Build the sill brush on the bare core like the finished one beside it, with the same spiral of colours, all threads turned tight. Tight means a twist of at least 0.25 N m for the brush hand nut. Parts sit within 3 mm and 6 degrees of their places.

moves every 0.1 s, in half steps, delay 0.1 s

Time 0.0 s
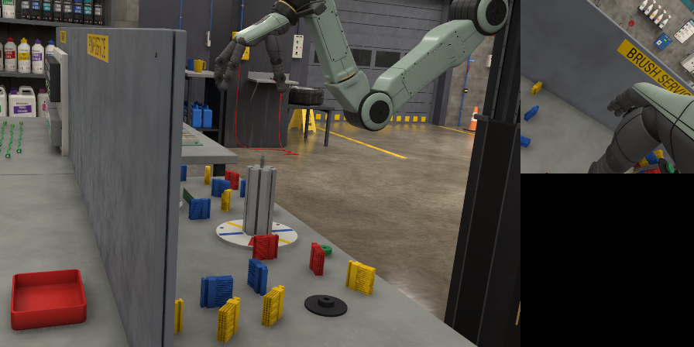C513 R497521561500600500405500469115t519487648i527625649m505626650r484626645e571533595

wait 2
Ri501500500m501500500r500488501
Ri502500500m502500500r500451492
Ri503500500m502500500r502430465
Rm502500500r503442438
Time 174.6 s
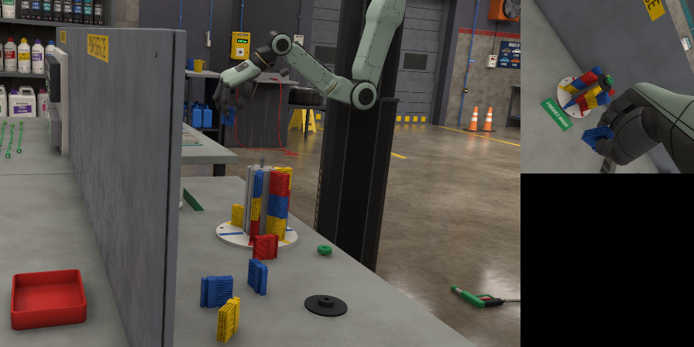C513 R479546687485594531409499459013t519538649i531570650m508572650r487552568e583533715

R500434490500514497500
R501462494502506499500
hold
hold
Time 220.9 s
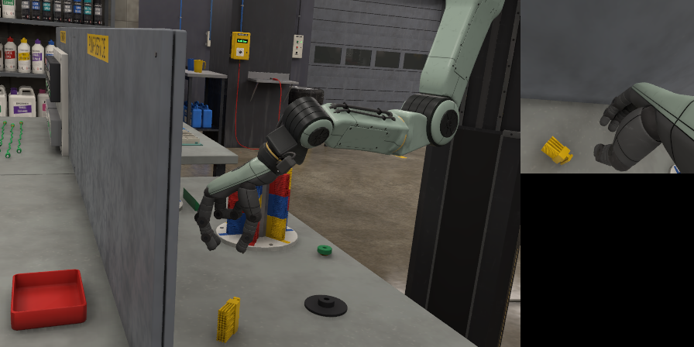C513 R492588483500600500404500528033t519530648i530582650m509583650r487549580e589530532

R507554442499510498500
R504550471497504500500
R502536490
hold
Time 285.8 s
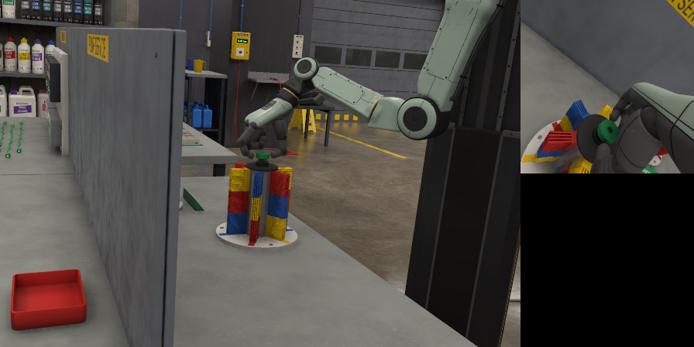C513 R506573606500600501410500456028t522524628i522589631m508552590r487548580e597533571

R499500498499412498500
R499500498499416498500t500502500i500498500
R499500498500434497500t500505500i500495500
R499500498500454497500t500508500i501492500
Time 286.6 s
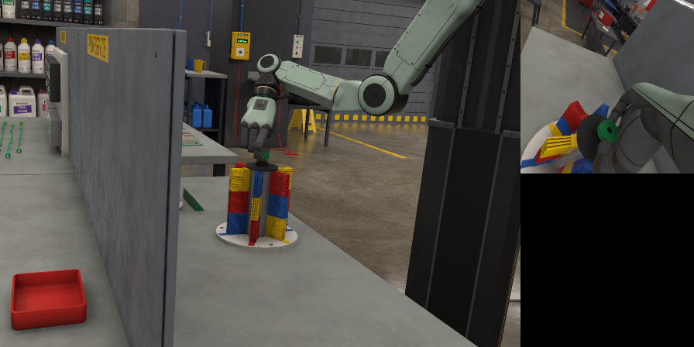C513 R506573605499600500476500403018t522530629i523583631m508552590r487548580e577523585

R500500500500506500500t501506497i501493497
R501500502500530500500m500500496r500500496
R503500503500558500500t501508498i501491498m500500496r500500497
R503498503500576500500m500500496r500500497
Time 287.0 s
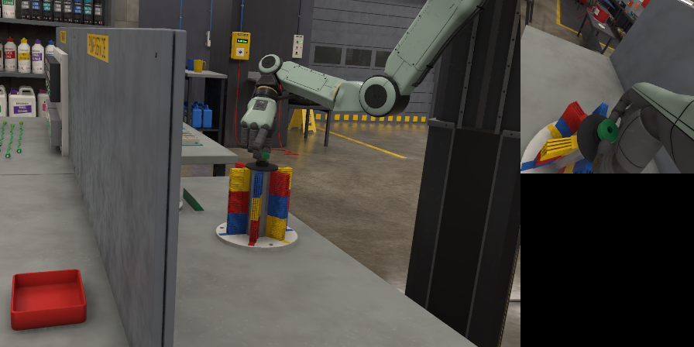C513 R506573606500600500461500408017t522531628i523582629m508552584r487548575e582526582

R503498503500584500500m500500496r500501497
R501500502500586500500m500500496r500501497
R503500500501584502500m500500496r500501497
R503500500501580502500
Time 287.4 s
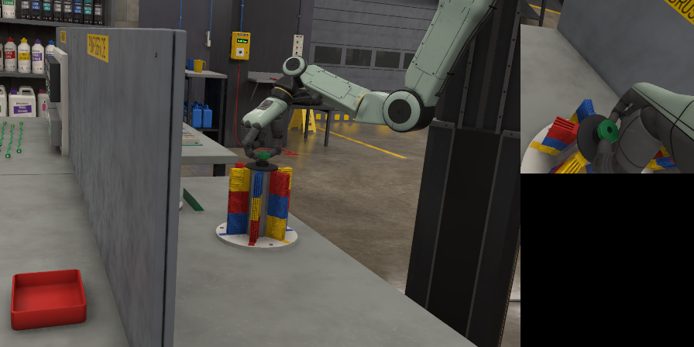C513 R506573606501600500414500449017t522531629i523581630m508552579r487549571e596533571

R503500500501576502500m500501498r500501498
R503500500501572502500
R503502500501568502500
R502500499502562499500m500501499r500502499
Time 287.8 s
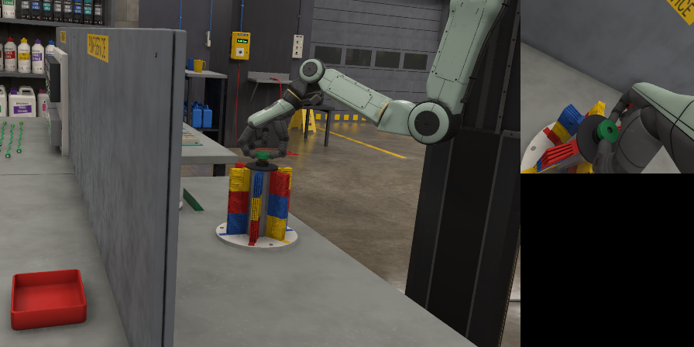C513 R507573606500600500400500503017t522531629i523581630m508553577r487550568e607535561

R502500499502558499500
R502502499501558502500
R502500499501556502500
R502500499500556500500
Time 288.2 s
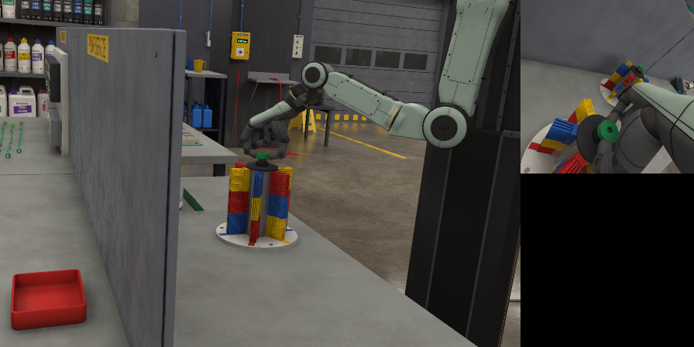C513 R507573606500600500409500542017t522531629i523581631m508554576r487552568e610536558

R500502500500558500500
R499502498500558500500
R499500498500560500500
R499500498499564498500
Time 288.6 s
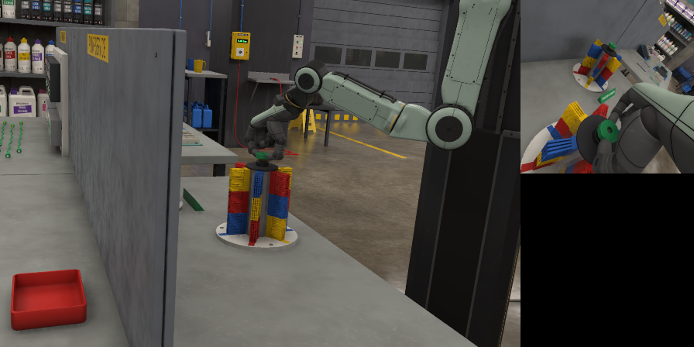C513 R508573606499600500435499576017t522531628i523581631m508554576r487552568e610536557

R499502498499570498500
R499502498499574498500
R499502498499576498500
R499502498500580497500
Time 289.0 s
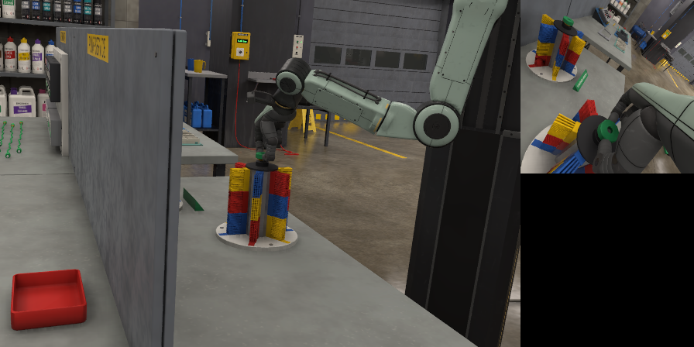C513 R508573605499600500490500599017t522531628i523581631m508554576r487552568e596534558

R497500500499580498500t501506498i501494498
R497500500497564497500t500502499i500498499
R498500501497544497500t500499500i500501500
R498500501499524498500
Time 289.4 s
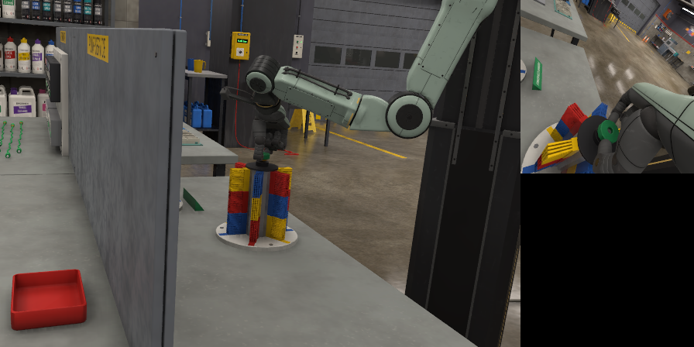C513 R508573605499600501541499591018t521531629i523582631m508554576r487552568e582530560

Rt501499500
Rt501499500i500501500
Rt501496501i500503500
Rt501493500i499507500m500499504r500498503
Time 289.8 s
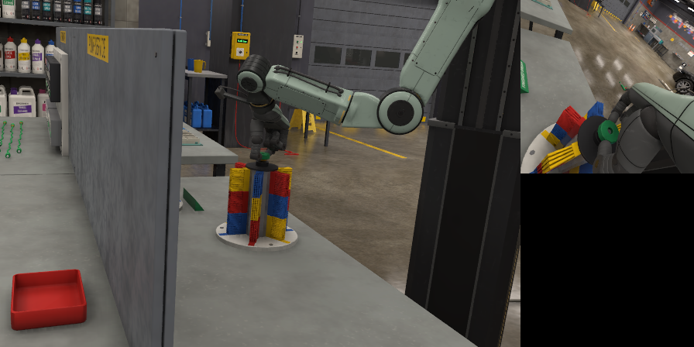C513 R508573605499600501547499588020t521529629i523583631m508554576r487552568e581529560

Rt500493500i499505500m500498508r500497507
Rt500498499m500498509r500497508
R502500499499496498500m500500508r500499507
R502500499499472498500m500501505r500499505
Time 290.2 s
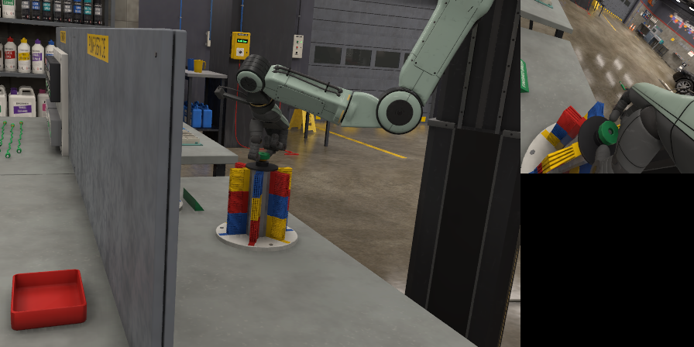C513 R507573605500600501546500589028t522522629i522589631m508551585r487549575e581529561

R501500502500444500500m500501503r500500503
R503500503500428500500m500500502r500500502
R504500502500422500500
R501500502500420503500
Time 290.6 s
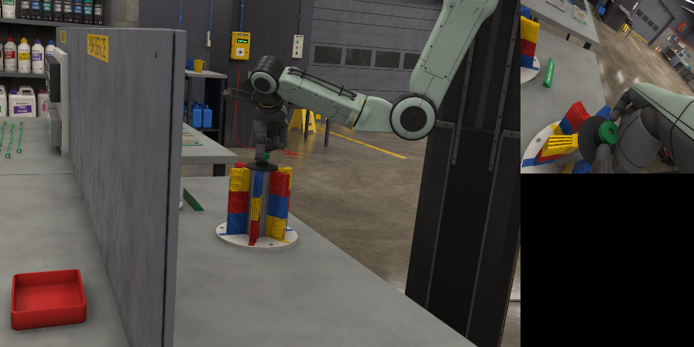C513 R508573605501600500505500600028t522523628i522589631m508552589r487549579e595534559

R500500503500422503500
R498500501501428502500
R500502500501432502500
R500500500500436503500
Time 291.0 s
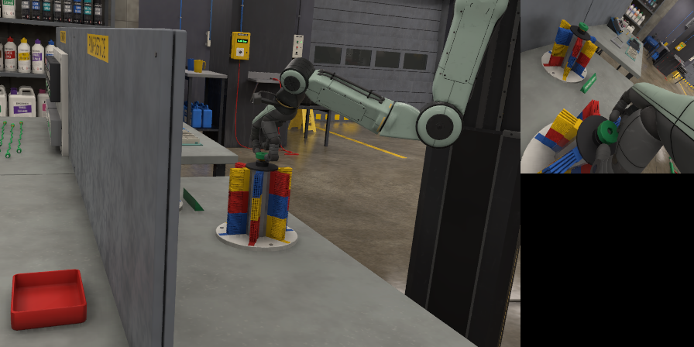C513 R507573606501600500450500587028t522523628i522589631m508552589r487549580e607536557

R498500501498440501500
R500500503500442500500
R498500501500444503500
R498500501498444501500
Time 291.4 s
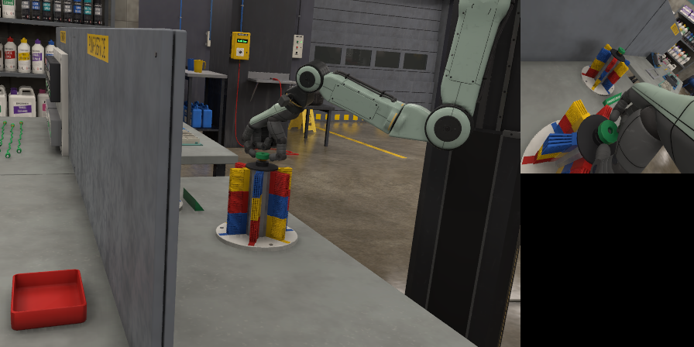C513 R507573606501600501417500555028t522523628i522589631m508552589r487549580e610536557

R498500501500444500500
R498500501500442500500
R500500500498440501500
R500500500498436501500
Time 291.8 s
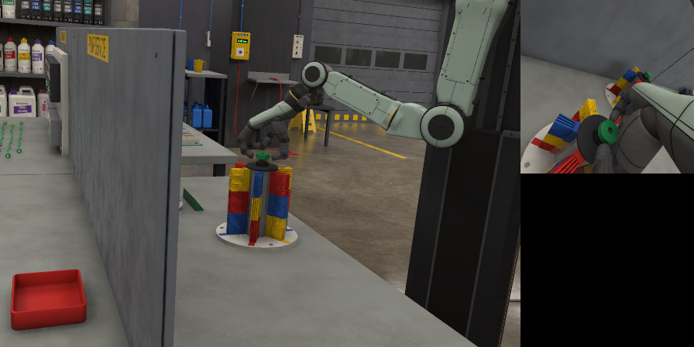C513 R507573606500600501401500514028t522523628i522589631m508552589r487549580e607535561

R498500501500432500500
R498500501499428498500
R497500500499424498500
R497500500499420498500
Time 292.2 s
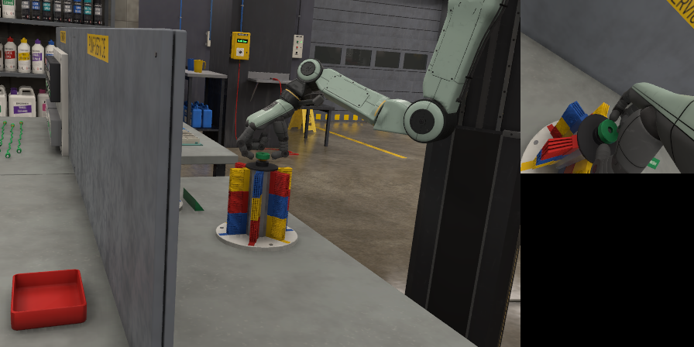C513 R507573606499600500407500462028t522523628i522589631m508552589r487549580e597533571

R499500498500416497500
R499500498500414497500
R499500498499416498500t500501500
R499498498499432498500t501504500i501496499
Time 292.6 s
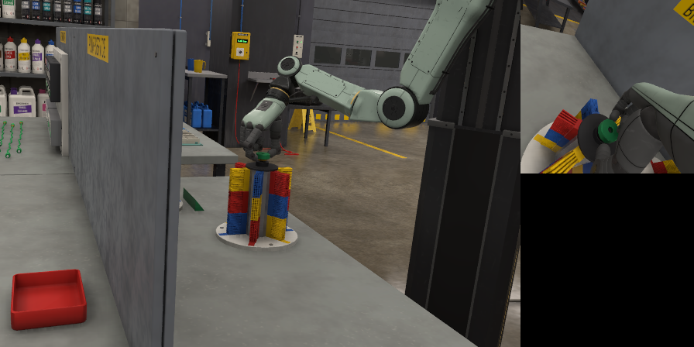C513 R506573606499600500448500414028t522523628i522589631m508552589r487549580e582526582

R499498498500454497500t500508500i501493499
R500500497500476497500t500510500i501490500
R502500499t500510500i501490500
R503500500500500500500t500498499i500500499
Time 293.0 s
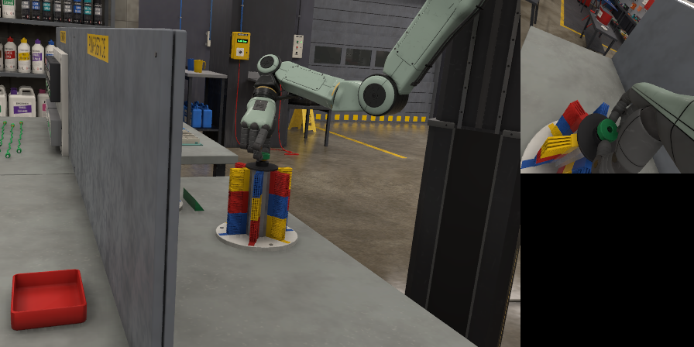C513 R506573606500600500476500403018t522530629i523583630m508552589r487549580e577523585

Rt501501498i501497497m500500497r500500497
R500502500500504500500t501504497i501493496m500499496r500500496
R501500502500530500500i501493497
R503498503500558500500t501507499i502491498m500500496r500500497
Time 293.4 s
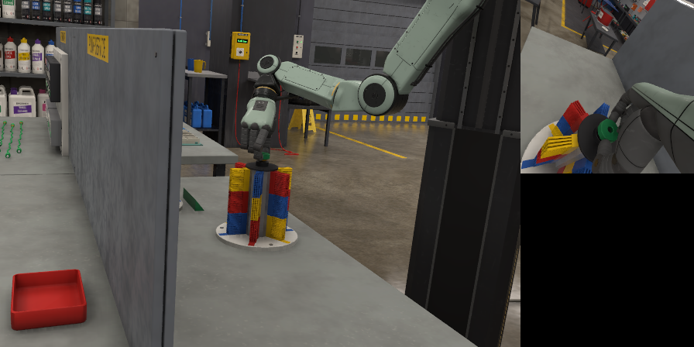C513 R506573606500600500472500404017t522531628i523582629m508551586r487549576e579524584

R504498502500576500500i501491498m500500496r500500497
R504500502501584502500t501507499m500500496r500500497
R504500502501586502500m500500496r500501497
R503500500500586500500t501508498m500500496r500501497
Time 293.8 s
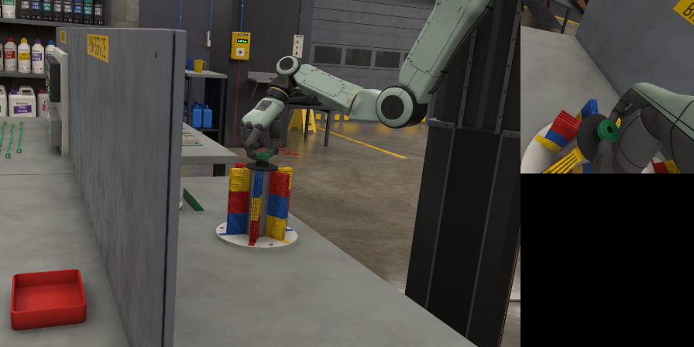C513 R506573606500600500424500435016t522531628i523581630m508551581r487549573e593531574

R503500500500582500500
R503500500501576502500m500501498r500501497
R503500500501572502500
R502500499501568502500
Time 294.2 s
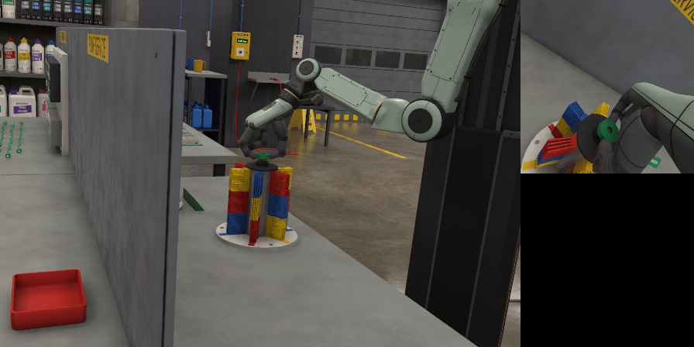C513 R507573606501600500401501490017t522531629i523581630m508552578r487550569e604535563

R502502499501564502500m500502498r500501499
R502500499501560502500
R502500499503558500500
R502502499503556500500
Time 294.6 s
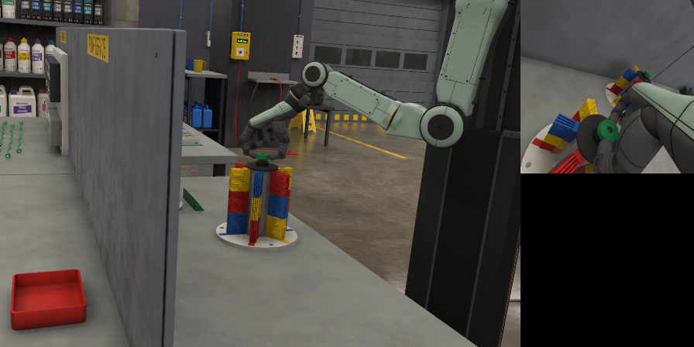C513 R507573606500600499405500532018t522531629i523581630m508554576r487551568e609536559

R500502500500556500500
R500500500500556500500
R499500498502558499500
R499502498502560499500
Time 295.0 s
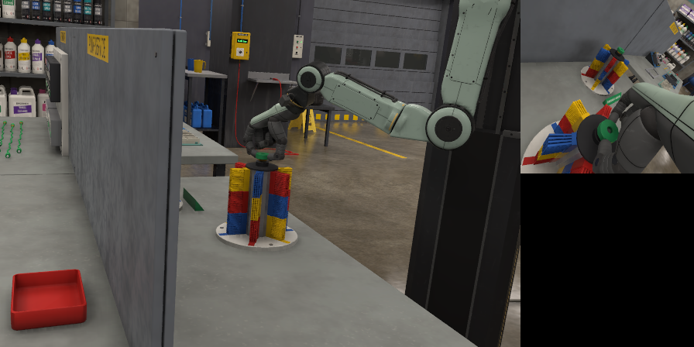C513 R508573606500600500431500573018t522531629i523581630m508554576r487551568e609536557

R499502498500564500500
R499500498500570500500
R499502498500574500500
R499502498499576498500
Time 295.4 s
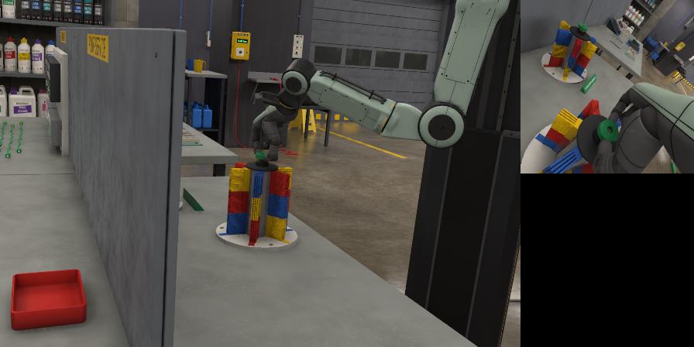C513 R508573605499600500468500595018t522531629i523581630m508554575r487551568e603535558

R499502498499580498500
R497502500499580498500t502506498i501494498
R497500500499564498500t500502499i500498499
R498500501499544496500t500499500i500501500
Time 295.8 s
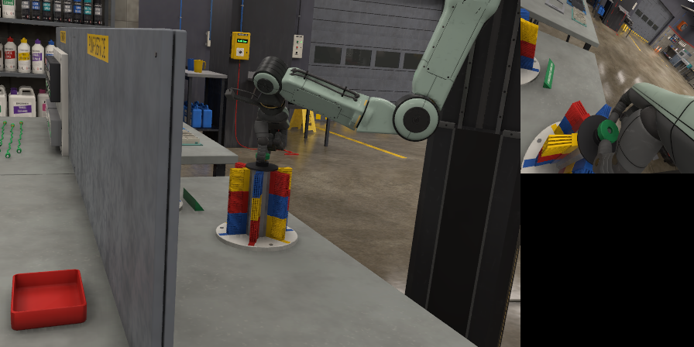C513 R508573605498600501533500594018t521531629i523581630m508554575r487551568e585531560

R498500501497524497500
Rt501499500
Rt501499500i500501500
Rt501496501i500503500
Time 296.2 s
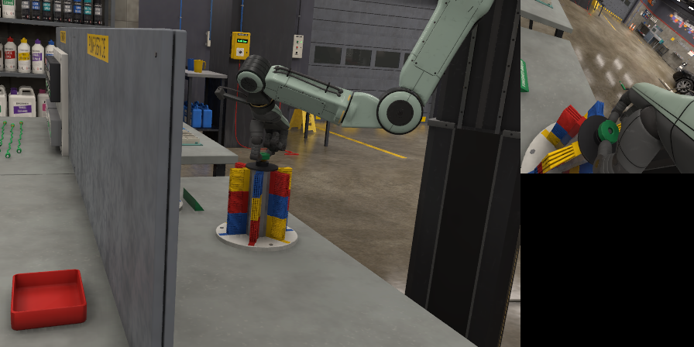C513 R508573605500600500547500588020t521529629i523583631m508554575r487551568e581529561

Rt500493500i499507500m500499504r500499503
Rt500493500i499505500m500498508r500498507
Rt500498500m500498509r500497508
R500500500500496500500t501501500m500500508r500499507
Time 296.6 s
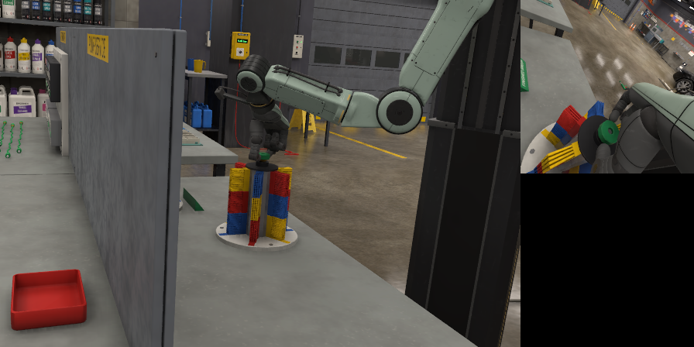C513 R507573605500600500547500588029t521522629i522589631m508552581r487549573e581529561

R500500500500472500500m500500506r500499505
R501500502500444500500r500500503
R503500500500428500500
R503500500501422502500r500500501
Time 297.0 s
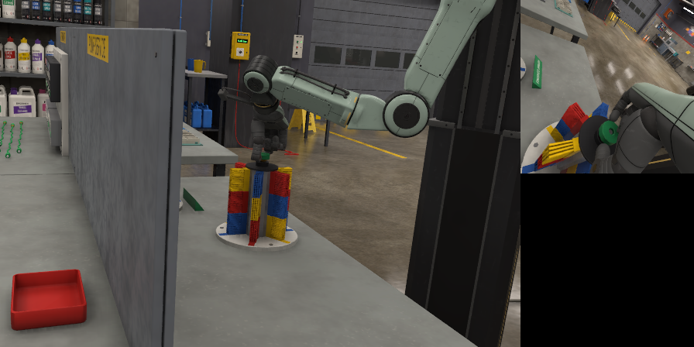C513 R507573605500600500527500596028t522524629i522589631m508552589r487548579e587531560

R501500502501420502500
R500500503501422502500
R500500503501428502500m500500501
R501500502498434501500
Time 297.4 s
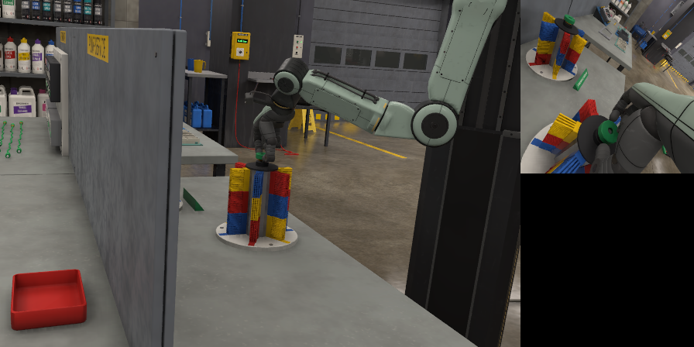C513 R507573606501600500468500595028t522524629i522589631m508552589r487548580e602535558

R501500502498436501500
R498500501500438503500
R498500501500442503500
R498500501501444502500
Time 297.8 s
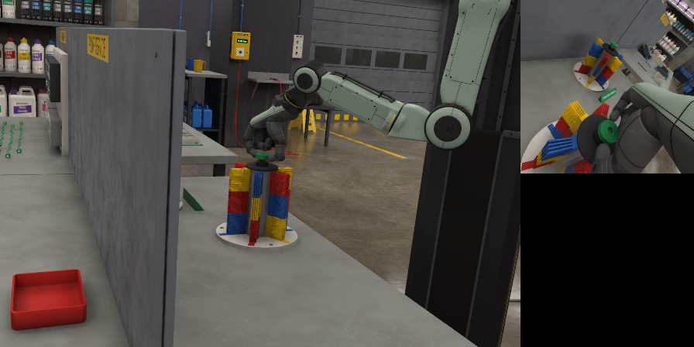C513 R507573606500600500427500568028t522524629i522589631m508552590r487548580e610536557

R498500501500444500500
R498500501500444500500
R500500503498442501500
R500500500498440501500
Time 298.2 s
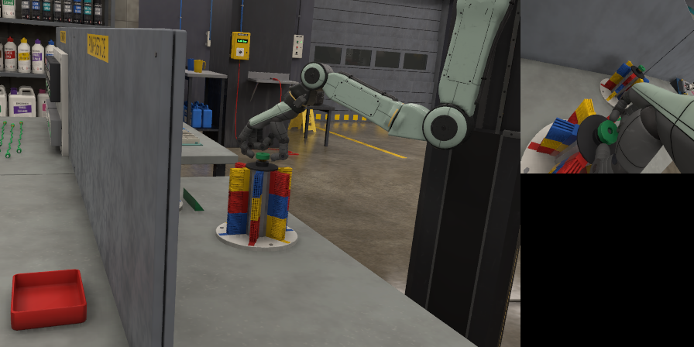C513 R507573606500600501403500526028t522524629i522589631m508552590r487548580e608536560

R500500500500438500500
R498500501500434500500
R497500500499428498500
R497500500499422498500
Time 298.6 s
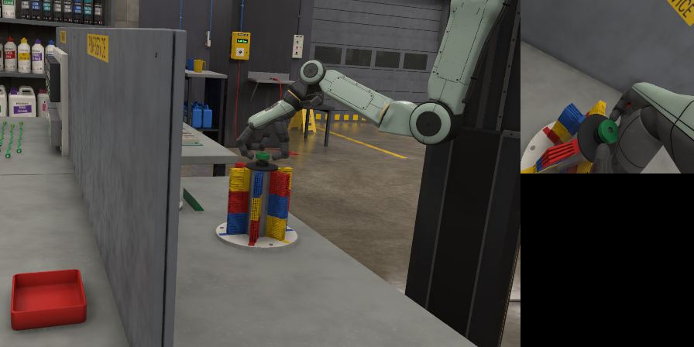C513 R507573606499600501401499483028t522524629i522589631m508552590r487548580e603535565

R498500501499418498500
R497500500499416498500
R499500498500414497500
R499500498500416497500t500502500i500498500
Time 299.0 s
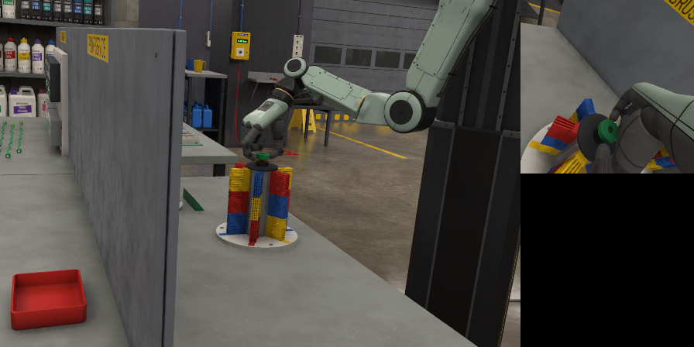C513 R506573606499600500435500424028t522524629i522589631m508552590r487548580e586528580

R499500498499432498500t500506500i501494500
R499498498499454498500t500509500i501491500
R502498499502476499500t500511500i501490500
Rt500502500i500499499
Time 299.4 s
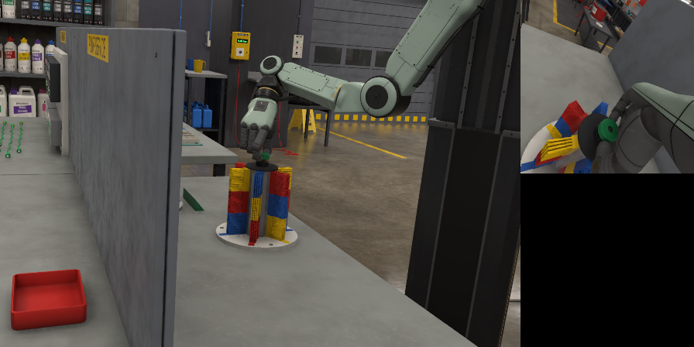C513 R506573606499600500475500403018t522530629i522583631m508552590r487548580e577523585

R502500499t500499498i501497497m500500498r500500498
Rt500502497i501493496m500499496r500500496
R502500499499506498500t501505497i502491497
R501500502500530500500i501493497m500500496r500500496
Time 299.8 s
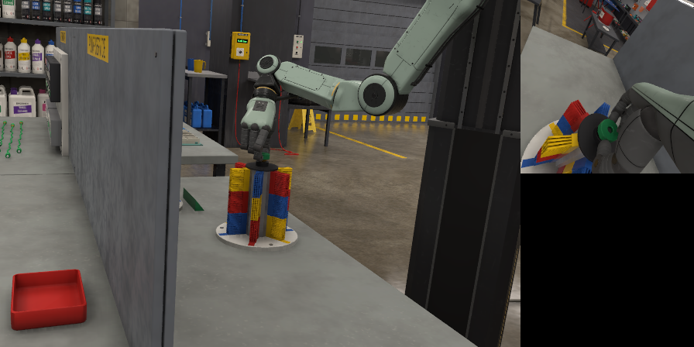C513 R506573605500600500476500403018t522530628i523582630m508552587r487548577e577523585

R503498503500558500500t501508498i501491497m500500496r500500497
R504498502500576500500m500500496r500500497
R504498502501584502500m500500496r500501497
R504500502500586503500m500500496r500501497
